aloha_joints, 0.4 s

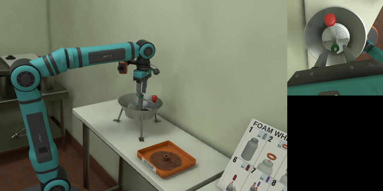R joints -5 -14 98 0 95 -129, 503 43 202, 0 1 -100, -71 -70 -1, 48. Camera 67 -1234 725, 31 88 -37, 95 -30 7
[-0.094, -0.243, 1.715, 0.006, 1.666, -2.257, 0.44]

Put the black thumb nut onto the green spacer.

[-0.216, -0.205, 1.626, 0.006, 1.718, -2.172, 0.44]
